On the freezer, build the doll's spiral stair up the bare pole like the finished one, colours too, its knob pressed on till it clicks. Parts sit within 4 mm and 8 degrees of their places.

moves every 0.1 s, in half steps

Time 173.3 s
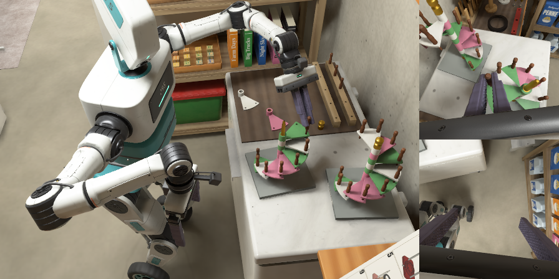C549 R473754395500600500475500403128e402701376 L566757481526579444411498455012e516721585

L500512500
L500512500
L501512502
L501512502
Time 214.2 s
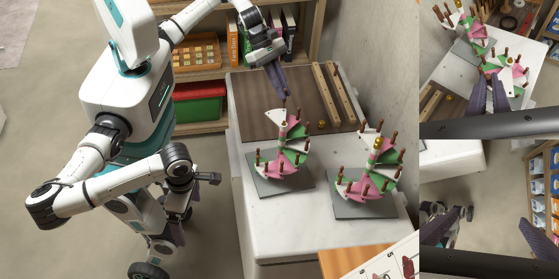C549 R473754395500600500475500403128e402700376 L548741498539578450422499437011e504703603

L501508498
L502512499
L500512500
L500510500
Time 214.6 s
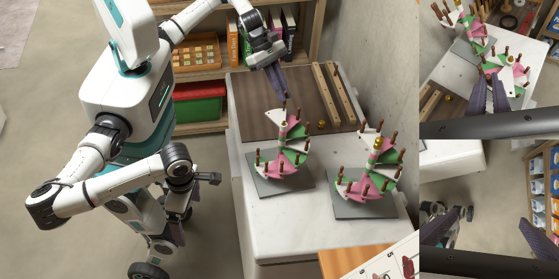C549 R473754395500600500475500403128e402700376 L549744497539578450422499437012e504704603

L500510500
L500512500
L500512500
L498512501
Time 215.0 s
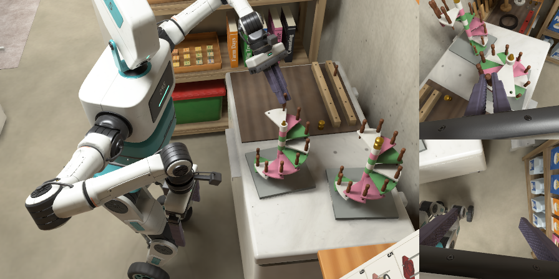C549 R473754395500600500475500403128e402700376 L549746497539578450422499437012e504705603

L498512501
L498512501
L500510500
L500510500
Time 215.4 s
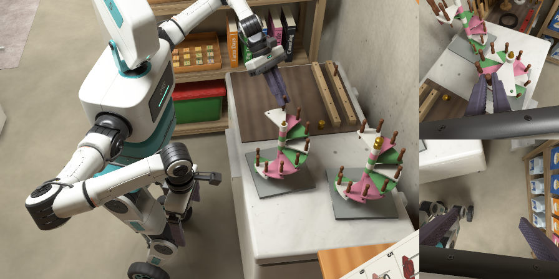C549 R473754395500600500475500403128e402700376 L548749497539578450422499437012e504706603

L500512500
L500512500
L502512499
L502508499
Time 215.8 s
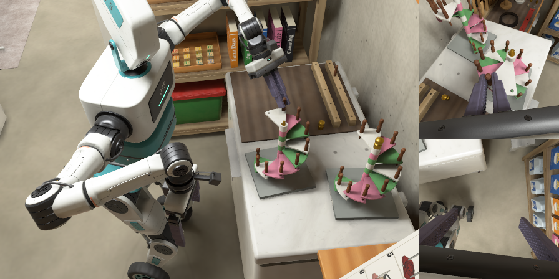C549 R473754395500600500475500403128e402700376 L549751497539578450422499437012e505707604

L500504500
hold
hold
L500502500500500500513
hold
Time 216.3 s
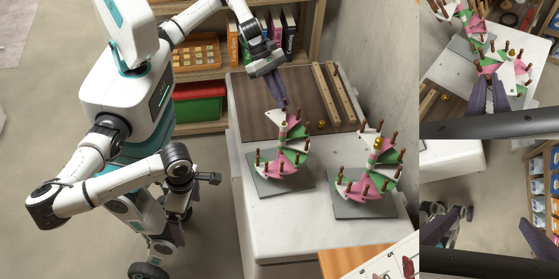C549 R473754395500600500475500403128e402700376 L548751497539577450422499437015e505707604

hold
hold
hold
hold
hold
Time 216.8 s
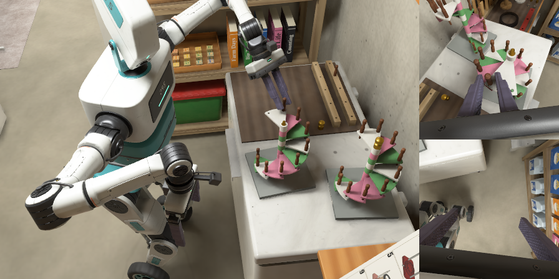C549 R473754395500600500475500403128e402700376 L548751497539578450422499437025e505708604

L499484502
L495468506500500500503
L493452510e487476504
L491442513500500500504
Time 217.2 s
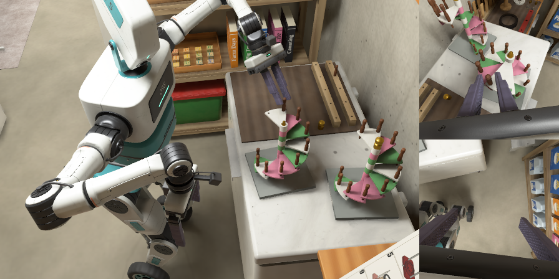C549 R473754395500600500475500403128e402700376 L548745498539577450422499437025e503705604

L492454521
L496476528502500501508
L508504550503496503500
L520528569506492507504
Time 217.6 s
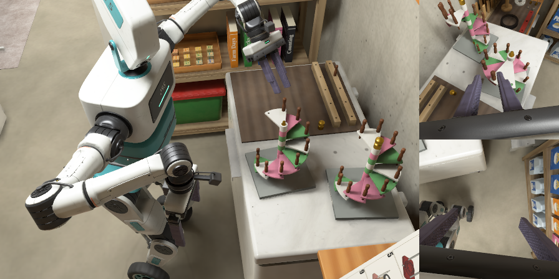C549 R473754395500600500475500403128e402700376 L547739505539578452423499436033e500704608

L536554569511488509500
L551570556514486513503
L561576539514486513500
L562580526514484513503
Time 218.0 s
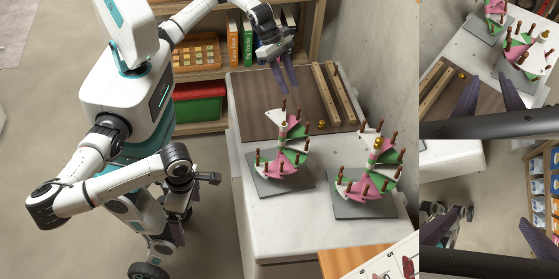C549 R473754395500600500475500403128e402700376 L557753518536585462429498429040e501709610

L561580518512484513500e531506462
L563580515512484513500
L562580513512486513500
L562580511512486511505
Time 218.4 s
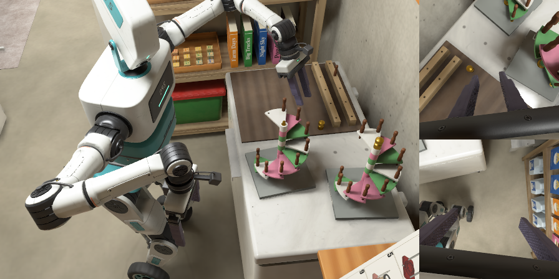C549 R473754395500600500475500403128e402700376 L571771521529592474438498422043e508712600

L562580511509488510500
L560580512509488510500
L557580517509490510500
L551574517509492508503
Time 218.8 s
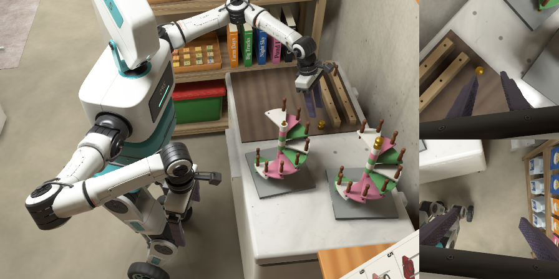C549 R473754395500600500475500403128e402700376 L584789524523596484445499416048e515719588

L537554514506494505500
L524534512502496501500
L510514507
L502504501
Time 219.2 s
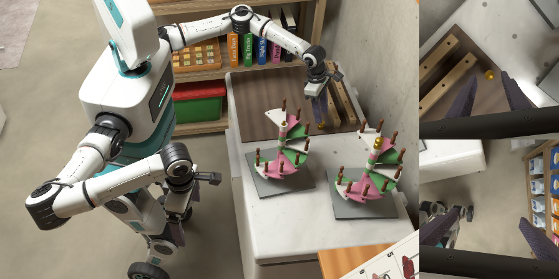C549 R473754395500600500475500403128e402700376 L589797527520597487448500415051e517724582

hold
hold
hold
L503510497500498500494
L505524496500498500487
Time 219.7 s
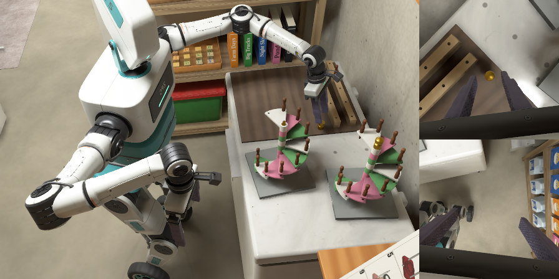C549 R473753395500600500475500403128e402700376 L590798527521597487448500415051e518724582

L505538494
L505544496500500500486
L504540499
L502530499
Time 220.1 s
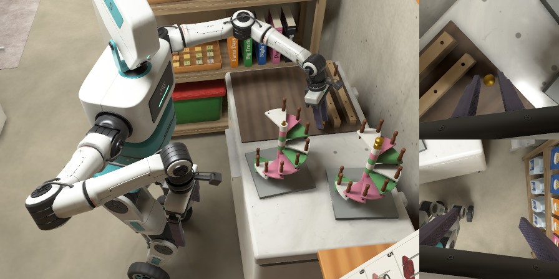C549 R473754395500600500475500403128e402700376 L591807526521597487448500414037e518728580

L500516500
hold
L500500500
L500500500500500500473
hold
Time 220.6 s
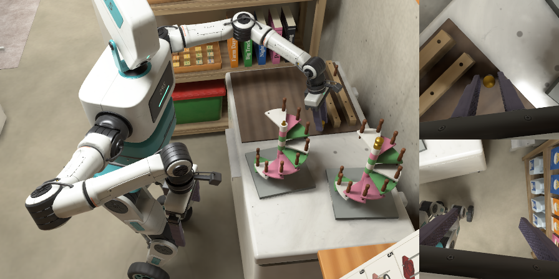C549 R473754395500600500475500403128e402700376 L591809526521597487448500414037e518729580

L500500500
hold
hold
hold
L500498500
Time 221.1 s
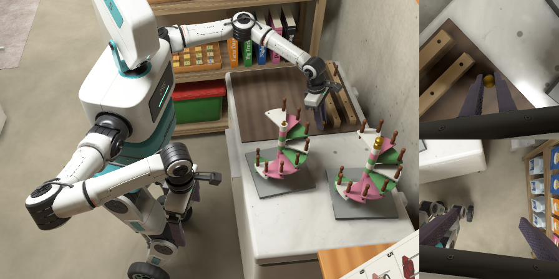C549 R473754395500600500475500403128e402700376 L591809526521597487448500414022e518729580

L500484500
L500466500
L500438500
L500414500e499454498
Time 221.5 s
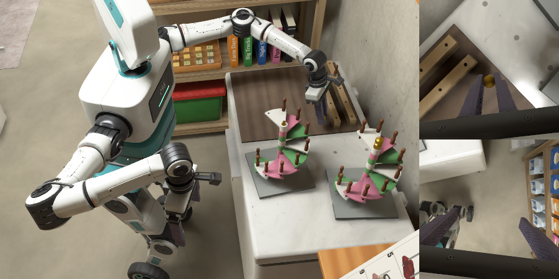C549 R473754395500600500475500403128e402700376 L591799526521597487448500414022e518726581

L499412498
L497420497
L489428484501502502500
L478430467500504500500
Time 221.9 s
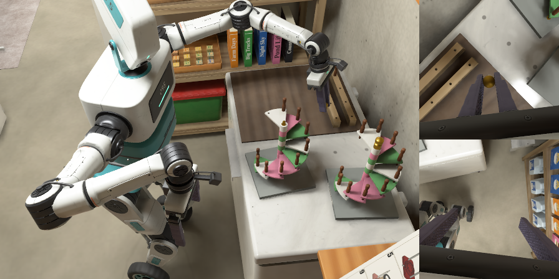C549 R473753395500600500475500403128e402700376 L589782524520597487447500415022e517717580

L467430451502506499500
L461426445500506500500
L462424440501506502500
L462424440501508502500
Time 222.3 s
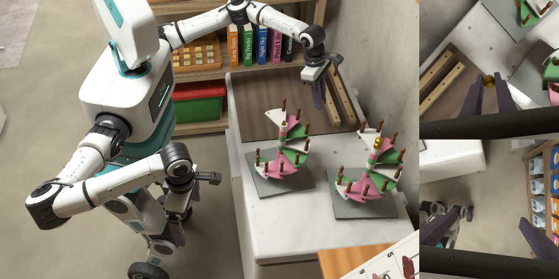C549 R473753395500600500475500403128e402700376 L581765511520597487443500418022e516709575

L464424440500510500500
L464422442500510500500
L463422444500512500500
L459424443500514500500
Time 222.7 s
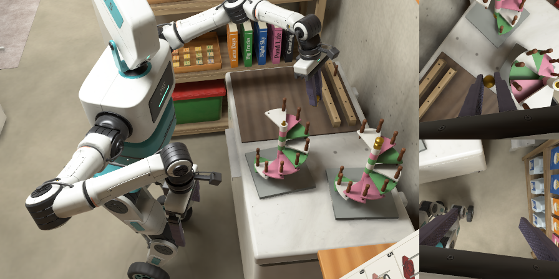C549 R473754395500600500475500403128e402700376 L573748499519597485437500423022e514701567

L448434442500516500500
L437446441498518501500
L427466440498518501500
L421484442500518500500e488478487
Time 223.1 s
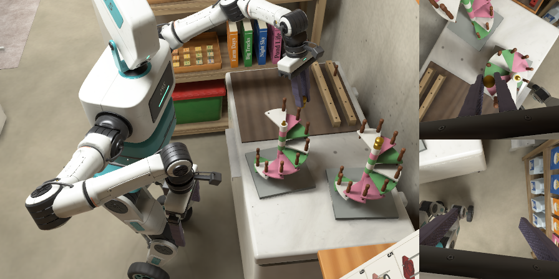C549 R473754395500600500475500403128e402700376 L558738486517597482427500432022e511695561

L424502447500514500500
L433512455501512502500
L459516472
L482516487
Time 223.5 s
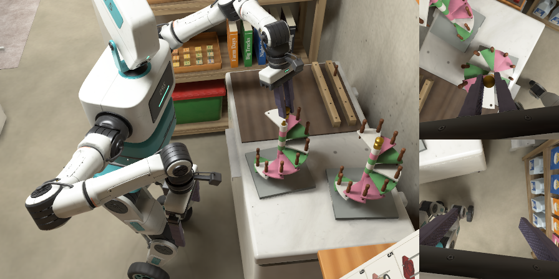C549 R473754395500600500475500403128e402700376 L546741478515597482422501437022e510693558

L495512497498502501500
hold
L500500500
hold
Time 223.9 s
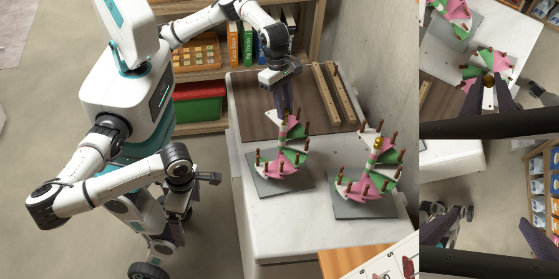C549 R473754395500600500475500403128e402700376 L546742478515597481422500438022e511694559

hold
L500506500
L499514498
L499520498
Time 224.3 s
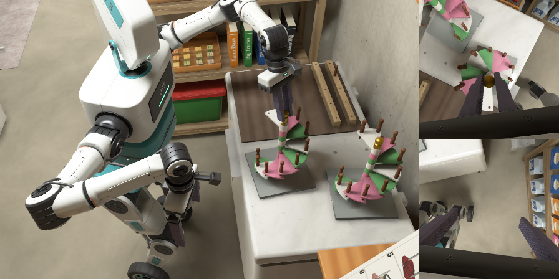C549 R473754395500600500475500403128e402700376 L546744477515597481422500438022e511694559

L500522500
L500520500
L500520500
L500522500
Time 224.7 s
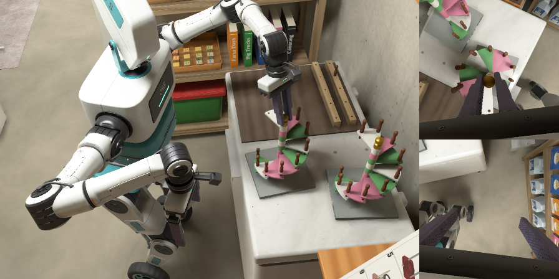C549 R473753395500600500475500403128e402700376 L546748477515597481422500438022e512696560

L500522500
L500530500
L500536500
L500538500
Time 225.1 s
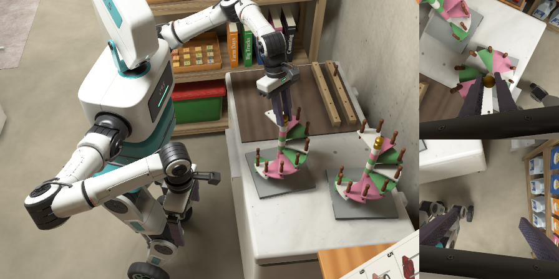C549 R473753395500600500475500403128e402700376 L546749477517596480422500438023e512697561

hold
hold
hold
L499514502
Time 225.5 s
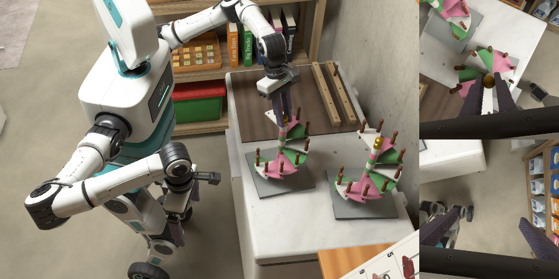C549 R473753395500600500475500403128e402700376 L546749477516597480422500438022e512697561

L499506502503500503512
L500504500
L500504500502500501500
hold
